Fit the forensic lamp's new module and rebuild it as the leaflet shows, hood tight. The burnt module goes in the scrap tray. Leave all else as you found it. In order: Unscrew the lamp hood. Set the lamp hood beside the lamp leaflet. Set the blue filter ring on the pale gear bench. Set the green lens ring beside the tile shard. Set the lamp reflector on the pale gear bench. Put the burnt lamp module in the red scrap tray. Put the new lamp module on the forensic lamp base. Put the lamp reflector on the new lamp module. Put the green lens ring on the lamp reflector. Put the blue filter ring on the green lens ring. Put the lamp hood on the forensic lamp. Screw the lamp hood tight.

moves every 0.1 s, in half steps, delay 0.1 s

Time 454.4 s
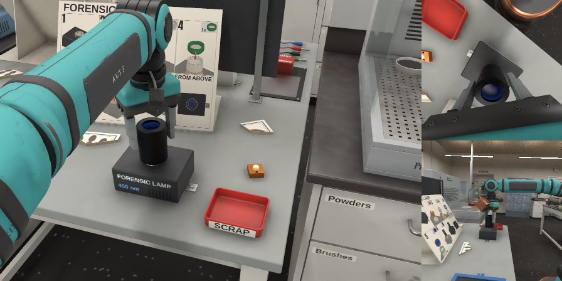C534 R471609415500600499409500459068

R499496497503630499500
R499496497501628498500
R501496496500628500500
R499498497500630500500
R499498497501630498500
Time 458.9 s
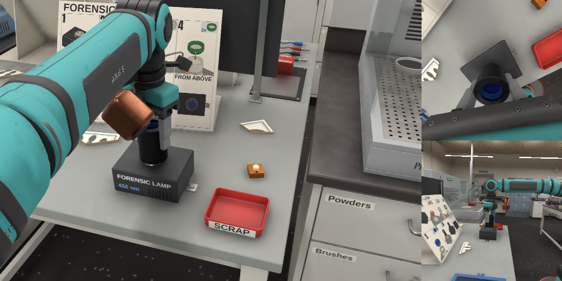C534 R470608415500600500581500442057

hold
R501498496
hold
R499496497500526500500
R499496497500568500500
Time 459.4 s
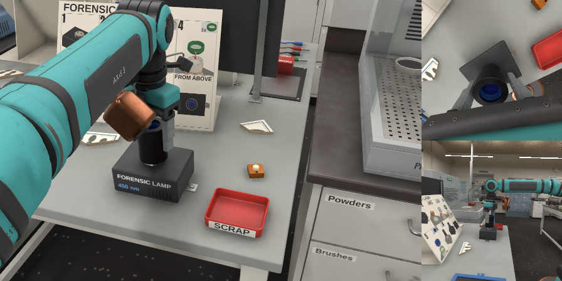C534 R471609415500600500582500442068

R499498497500608500500
R499498497501626498500
R501498498500630500500
R501496498500630500500
R502496497502630501500
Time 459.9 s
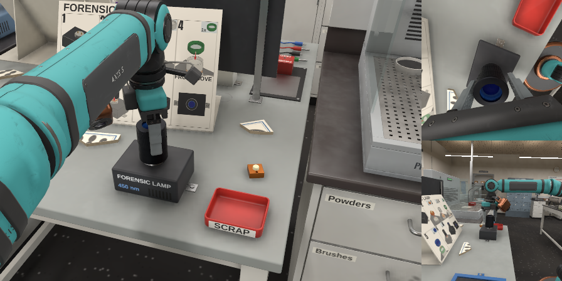C534 R470609415500600500519500402068

R501498496503630499500
R501498496503630499500
R499498497500630500500
R499496497500630500500
R499496497500630500500
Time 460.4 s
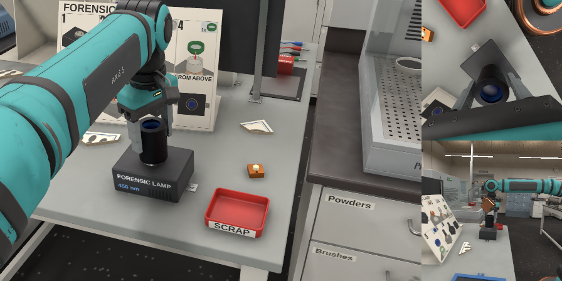C534 R471609415500600500426500433068

R499496497503630499500
R499498497503628499500
R499498497501628498500
R499498497500630500500
R501498498500630500500
